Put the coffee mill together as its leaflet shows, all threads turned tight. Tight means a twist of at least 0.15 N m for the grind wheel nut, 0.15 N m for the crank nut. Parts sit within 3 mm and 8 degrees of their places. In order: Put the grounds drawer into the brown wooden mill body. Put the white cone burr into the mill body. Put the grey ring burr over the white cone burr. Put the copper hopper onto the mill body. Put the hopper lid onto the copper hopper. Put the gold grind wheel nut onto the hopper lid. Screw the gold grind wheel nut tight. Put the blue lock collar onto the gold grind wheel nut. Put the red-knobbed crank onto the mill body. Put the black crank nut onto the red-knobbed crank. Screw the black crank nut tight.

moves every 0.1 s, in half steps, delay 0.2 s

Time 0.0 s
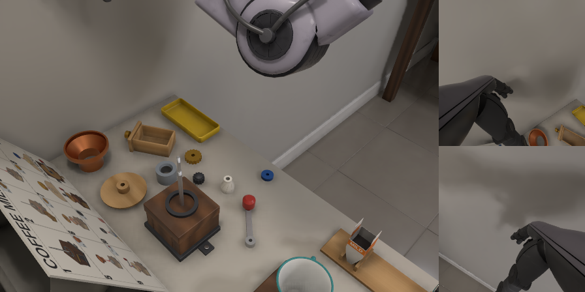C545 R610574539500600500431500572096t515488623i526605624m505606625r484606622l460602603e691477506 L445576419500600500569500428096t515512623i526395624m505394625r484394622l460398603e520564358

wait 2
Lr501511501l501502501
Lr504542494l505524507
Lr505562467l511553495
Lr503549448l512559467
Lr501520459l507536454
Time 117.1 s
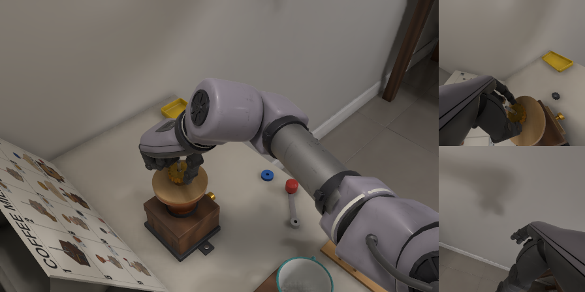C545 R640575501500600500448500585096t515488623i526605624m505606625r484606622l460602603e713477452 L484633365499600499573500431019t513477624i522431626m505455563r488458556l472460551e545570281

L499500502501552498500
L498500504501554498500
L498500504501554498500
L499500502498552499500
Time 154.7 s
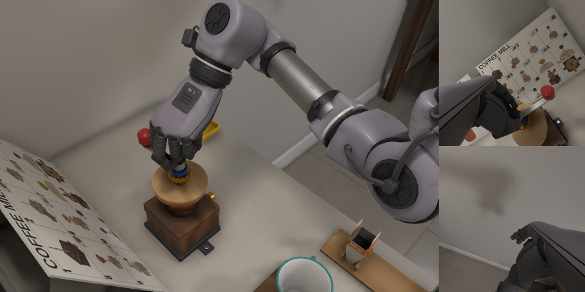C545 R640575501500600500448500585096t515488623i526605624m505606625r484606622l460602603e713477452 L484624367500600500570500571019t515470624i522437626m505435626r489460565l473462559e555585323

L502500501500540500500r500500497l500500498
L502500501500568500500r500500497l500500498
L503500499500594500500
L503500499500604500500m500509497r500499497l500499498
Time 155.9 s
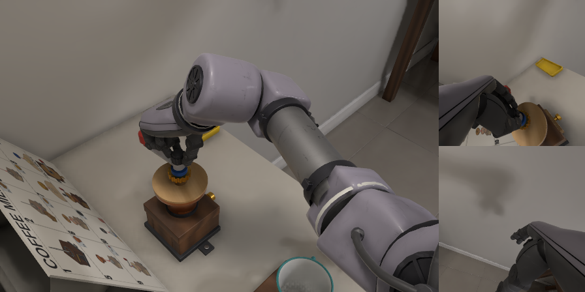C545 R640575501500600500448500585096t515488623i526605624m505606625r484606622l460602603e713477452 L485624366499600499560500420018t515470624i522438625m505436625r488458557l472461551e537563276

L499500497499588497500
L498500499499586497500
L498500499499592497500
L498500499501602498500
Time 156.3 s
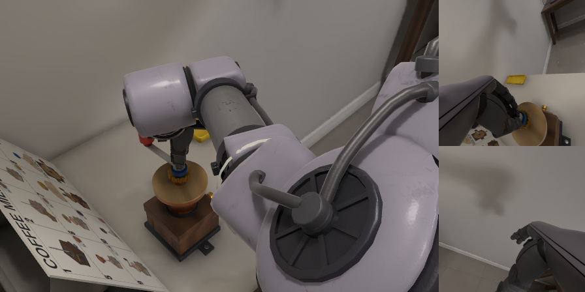C545 R640575501500600500448500585096t515488623i526605624m505606625r484606622l460602603e713477452 L485624366498600500495499400018t515470624i522438625m505436625r488457556l472460551e517546274

L498498499501608498500
L498498499499608497500
L499500502499602497500
L499498502498590499500t500485495i499508498m500507497
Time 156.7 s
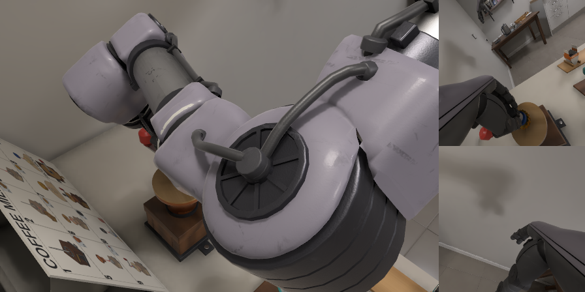C545 R640575501500600500448500585096t515488623i526605624m505606625r484606622l460602603e712477452 L485624365498600501430499429018t516470624i522438625m505436625r488457556l472460551e512553288

L499498502498566499500t500493498i500504499m500503499
L501500503498544499500t499500500i500500499m500499500
L501498503498508499500t499500500i500499500
L502498501498466499500t499500500i500499500m500499500
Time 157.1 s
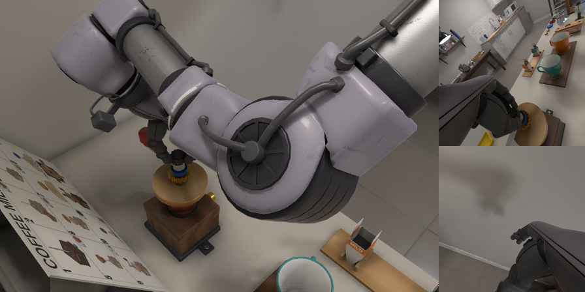C545 R640574501500600500448500585096t515488623i526605624m505606625r484606622l460602603e712477452 L485624365500600502401500486019t516470624i522438625m505436625r488457556l472460551e514565307

L501500498498430499500t500499499i500499500m500498500
L503500499500406500500t501501500i500498500m500497500
L502500501500396500500t501504500i501494500m500495500r500501502l500501501
L504500502503394499500r500501505l500501504
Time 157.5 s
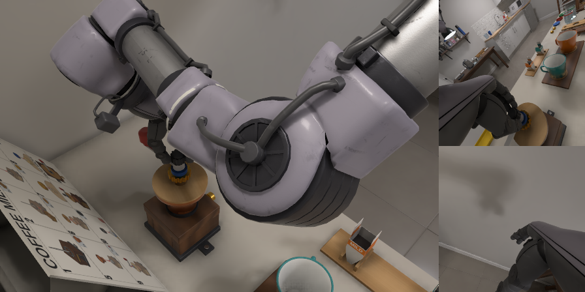C545 R640574501500600500448500585096t515488623i526605624m505606625r484606622l460602603e713477452 L485624365500600501406500467023t515473625i522436625m505435626r488457556l472460551e513562302

L501500503502398501500m500498500r500503506l501503505
L502500501502404501500t499501500r500502506l501502505
L503500504504408500500r500501505l500501505
L503498504504412500500
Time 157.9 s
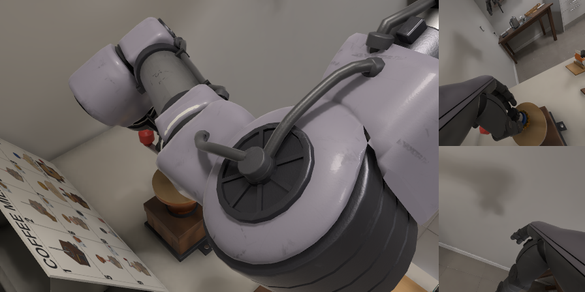C545 R640575501500600500448500585096t515488623i526605624m505606625r484606622l460602603e713477452 L485624365499600499455498411031t516476625i523430625m505430626r488459560l473462554e512548281

L503498504502414501500r500500502
L503500504502408501500
L501500503502398501500
L498500504501394503500
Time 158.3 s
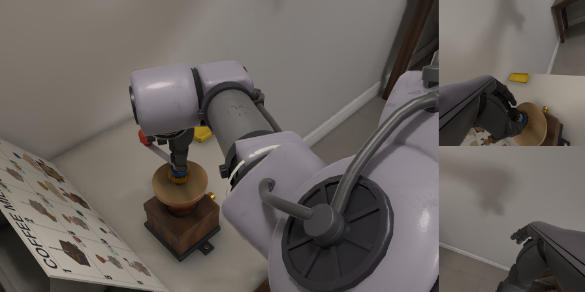C545 R640575501500600500448500585096t515488623i526605624m505606625r484606622l460602603e713477452 L485624366500600499521499402032t515477625i523430625m505430626r489460565l473463559e522550273

L495500504500390504500
L496500503499390502500
L497500501499392502500
L497500501497392501500
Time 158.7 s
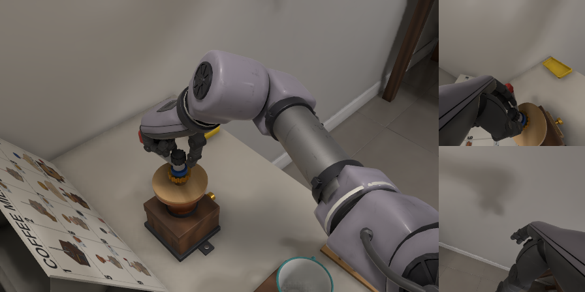C545 R640575501500600500448500585096t515488623i526605624m505606625r484606622l460602603e713477452 L485624367500600500584500445032t515477625i523430625m505430626r489460566l473463559e546571282

L499500502497392501500t500498500i500501500m500502500
L499498502497402501500t500494500i500504500m500505500
L500500500497414501500t500494500i500505500m500506500
L498500499497436501500t500494500i500505500m500506500
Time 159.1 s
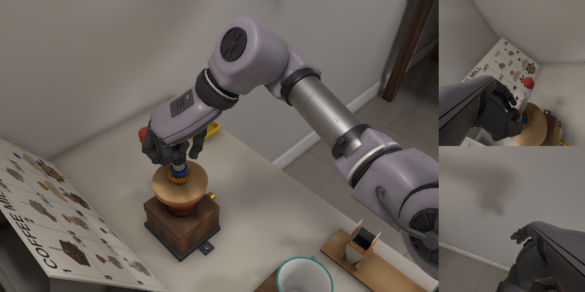C545 R640574501500600500448500585096t515488623i526605624m505606625r484606622l460602603e713477452 L485624367500600501597499523031t515476625i523430625m505430626r489460566l473463559e559584307

L498500499498456499500t500495500i500505500m500501500
L500500500498476499500t500499499i500505500m500500499
Lt501496499i500501500m500503499
Lt502489497i500503499m500507498r500500499l500500499
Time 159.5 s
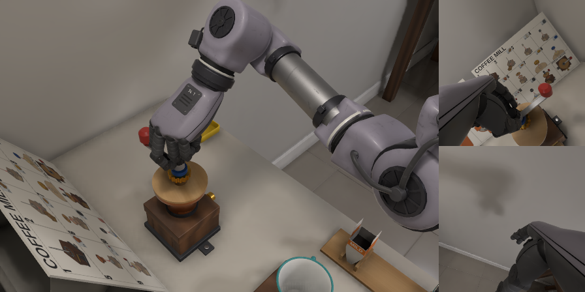C545 R640574501500600500448500585096t515488623i526605624m505606625r484606622l460602603e713477452 L484624367500600501573499568021t514471625i522436626m505435626r489460566l473463559e556585322

Lt502485496i500505498m500509497r500500497l500500497
L500500500500502500500i500506498
L500500500500520500500r500500497l500500498
L500500500500546500500t502486496r500500497l500500498
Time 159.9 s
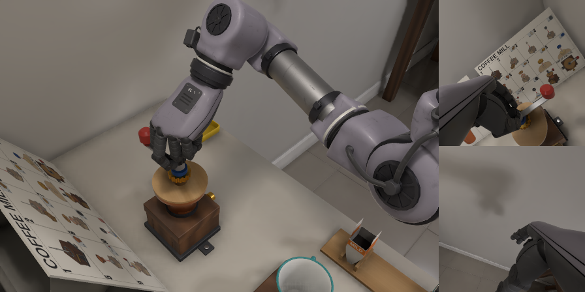C545 R640575501500600500448500585096t515488623i526605624m505606625r484606622l460602603e713477452 L484624367500600500572500569019t514470624i522437625m505436626r489460565l473463558e556586322

L502500501500574500500i500506498l500500498
L502500501500598500500t501484495i499507498m500508497r500500497l500500498
L500500500502606501500l500499498
L500500500503608499500t501482494i499508497m500509496r500499497l500499498
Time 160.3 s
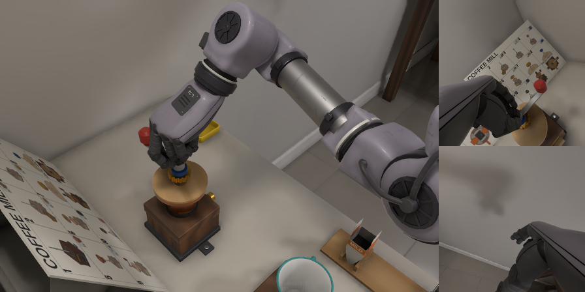C545 R640574501500600500448500585096t515488623i526605624m505606625r484606622l460602603e713477452 L485624367500600499591500542018t515470624i522437625m505436626r489460561l473463555e559585314

L500500500503610499500m500509497l500499498
L500500500503608499500i499507498
L501498498503610499500r500499499l500499499
L500500500501606498500
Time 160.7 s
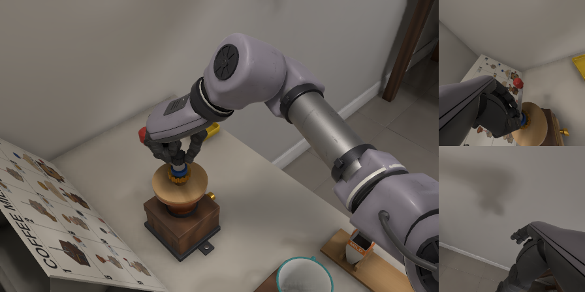C545 R640575501500600500448500585096t515488623i526605624m505606625r484606622l460602603e713477452 L485625366500600499593500464018t515470624i522438625m505437625r488459557l473462552e552576289

L500500500501600498500
L500500500502590496500r500498499l500499499
L498500499502588496500
L498500499501584498500
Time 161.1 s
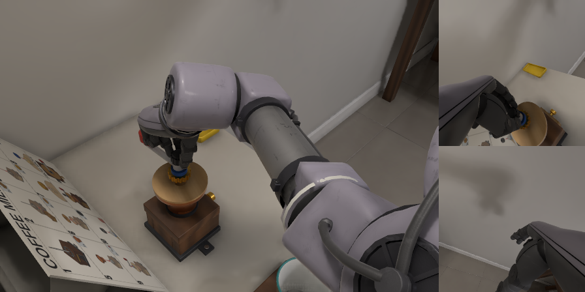C545 R640575501500600500448500585096t515488623i526605624m505606625r484606622l460602603e713477452 L485625366499600499539499408018t514470624i522438625m505437626r488458556l472461551e529556273

L498500499501586498500
L498500499499592497500
L497498501499602497500
L497498501499606497500
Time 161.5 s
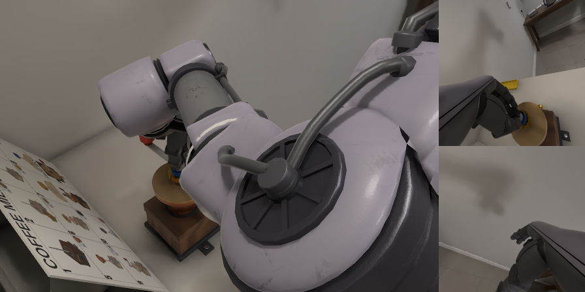C545 R640575501500600500448500585096t515488623i526605624m505606625r484606622l460602603e712477452 L485625366499600500475500403018t515470624i522437625m505437626r488457556l472460550e513545277

L497498501499608497500
L499498502499600497500
L499498502496588498500t501485496m500507497
L499498502496564498500t500493498i500503499m500503499
